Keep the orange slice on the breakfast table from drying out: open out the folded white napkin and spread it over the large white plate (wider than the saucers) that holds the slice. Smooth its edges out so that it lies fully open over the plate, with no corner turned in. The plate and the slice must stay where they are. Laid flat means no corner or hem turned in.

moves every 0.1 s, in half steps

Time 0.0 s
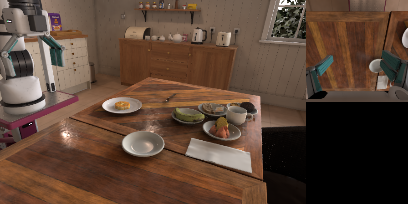C523 R425534377500600499544500590120e367449440

R498496501500500500497
R511502504
R530510508499500498491
R554520512498498496500
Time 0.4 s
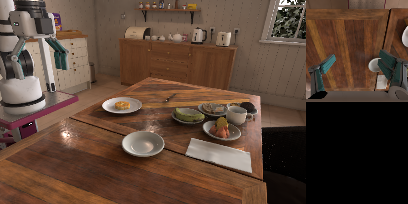C523 R429536378501600499544500590111e369449439

R572530517500498496492
R584536518500498496500
R591536519497498495493
R594536520497498495500
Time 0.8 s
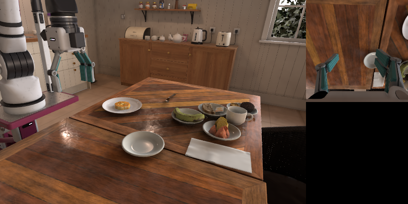C523 R448545382504600499543500590097e379451434

R594536520499498494493
R594538520499498494500
R594536520498498492493
R594536520498496492500
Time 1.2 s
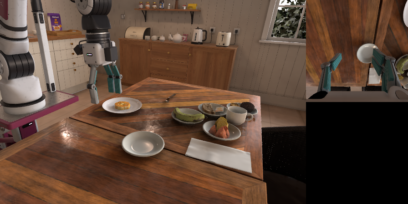C523 R469554387508600499542498591084e393456428

R593536518499496494492
R594538517499498494500
R595538519498498492493
R594536520497498493500
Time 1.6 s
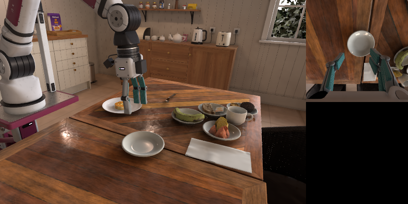C523 R490563391511599498540497592070e407464424

R594536520497498493493
R593536518499498494500
R594536517499498494493
R595536519498498492500
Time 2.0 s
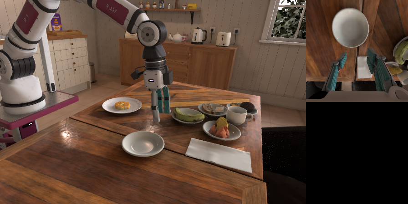C523 R511572395515599498538496592056e423476423

R595536519498498492495
R591538514499498494500
R584542509497498495500
R573548501497498495500
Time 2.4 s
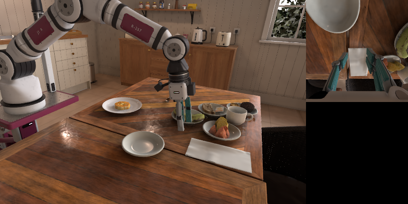C523 R531582398518598497537496593052e437492423

R558552492
R548552484
R540552481
R532546483
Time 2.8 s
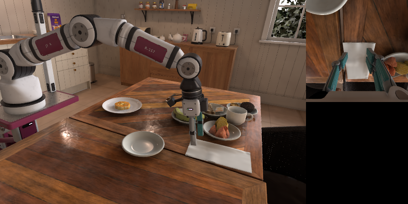C523 R541594395519598497537496593052e446511421

R523534487
R514518491
R505506496
hold
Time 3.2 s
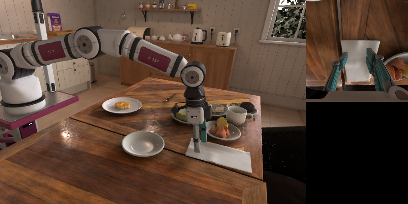C523 R544599394519598497537496593052e449519420

hold
hold
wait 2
R498492501
hold
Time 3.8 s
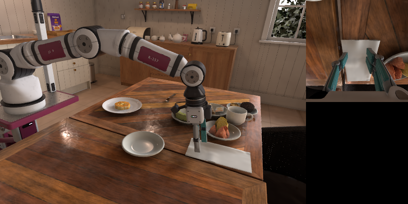C523 R544598394519598497537496593052e449519420

hold
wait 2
R502500499499498498500
R504502498
R501504497
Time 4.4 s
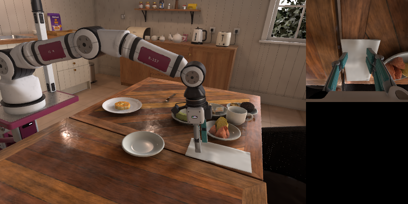C523 R544599394520598497536496593052e449520420

R499506498
R498506501
R498506501
R498506501
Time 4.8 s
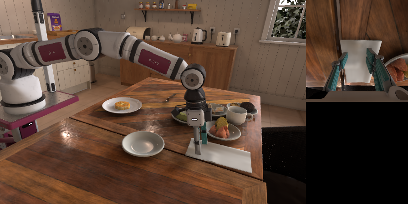C523 R544601394520598497536496593052e450521420

R500506500
R500506500
R497506499502500499497
R498496501500500500508
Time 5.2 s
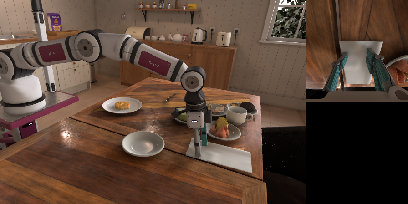C523 R544602393520598497536495593050e450522420

R498496501500500500490
hold
R497496499500500500505
R497498499500500500509
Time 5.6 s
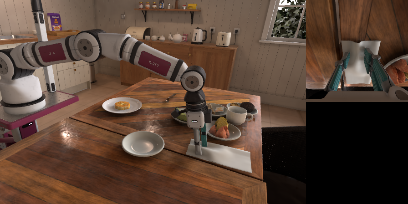C523 R544602394520598497536495593042e450522420

hold
R495496503
R485498514
R469500528500502500500
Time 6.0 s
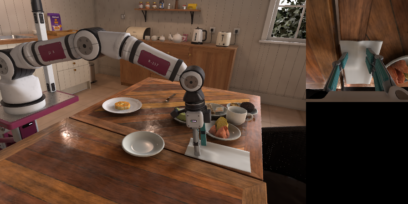C523 R543602395520598497536495593050e449519420

R454500544500506500500
R443500558500506500500
R434500571500506500500
R426500577501508502500
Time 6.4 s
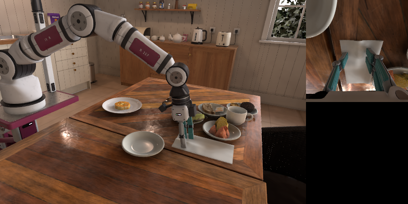C523 R532602407521598496540495592050e443501427

R422502579501508502500
R416502580
R414502574501502502500
R408502572
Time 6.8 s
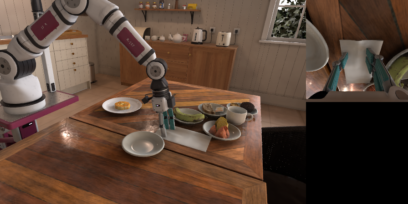C523 R515602423521598495543495590050e435485437

R408502568
R407502566
R409502561
R415502554
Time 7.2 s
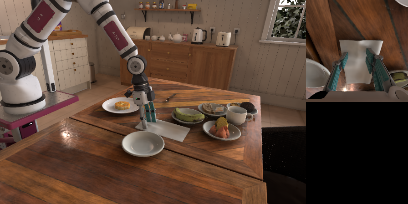C523 R496602437521598496543495590050e426474445

R427502541
R447502528
R473502513
hold
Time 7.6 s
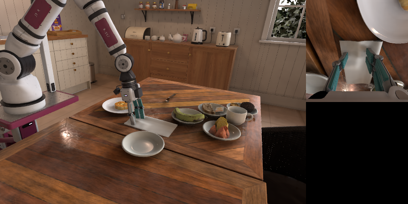C523 R485602443520598496543495590050e421470450

R496502502
hold
R498498501
R503480496
R513468485502500504490
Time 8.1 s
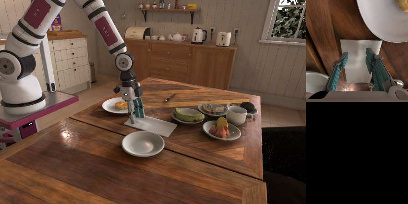C523 R485600442519598496543495590050e420469449

R528472462504500514493
R540486444504502522490
R541494438505502524500
R537500447506500522500
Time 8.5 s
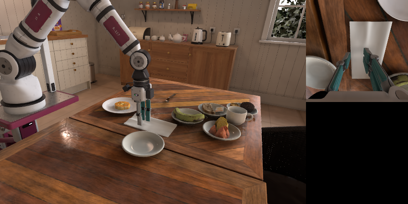C523 R494597431504600499544499590036e426474442

R527510463504500514500
R514518482
hold
R501500497
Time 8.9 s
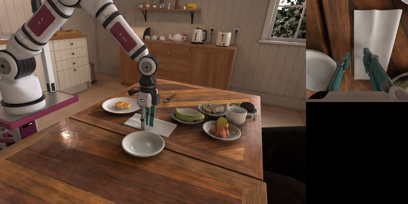C523 R497601427499600500544500590036e431481438

hold
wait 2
R498496501500502500500
R500498500
R500500500
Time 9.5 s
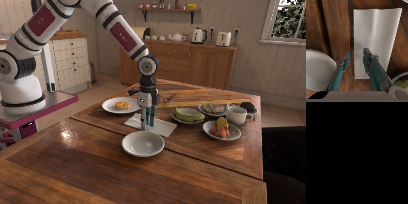C523 R497601427500600500545500589036e432481438

R498502501
R498502501499500498500
R498502501
R497502499
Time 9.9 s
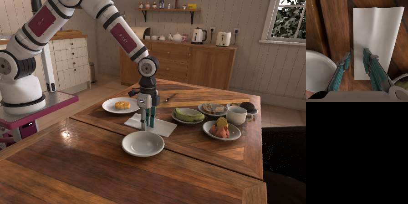C523 R497602427500600500545500589036e432481438

R499504498
R499504498
R497496499
hold
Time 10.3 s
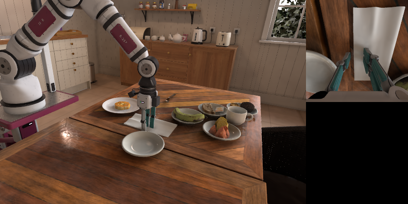C523 R497602427500600500545500589036e432481438

hold
hold
R498496501
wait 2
R500498500
R500498500500500500495
